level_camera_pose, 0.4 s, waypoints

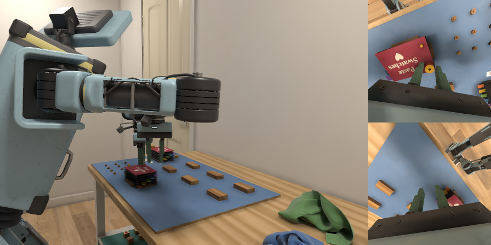R -94 216 842, 0 100 0, -100 0 -1, 28. L -174 279 1055, 0 100 0, 0 0 100, 30. Base. Camera 358, 0 11 99, 100 -1 0
R477554461500600500400500499028 L457570514500600500500500600030 B500500500

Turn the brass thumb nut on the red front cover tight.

L457570514500600500422499562030
